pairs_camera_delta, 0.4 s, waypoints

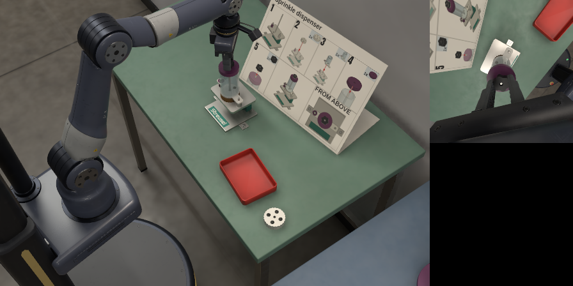R 38 -227 1576, 5 59 81, -20 80 -57, 26. Camera 1361, -5 -59 -81

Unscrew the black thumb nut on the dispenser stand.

position x=+1 y=+1 z=-1 rotation rx=-1.4 ry=-21.5 rz=-29.1 grip=-25
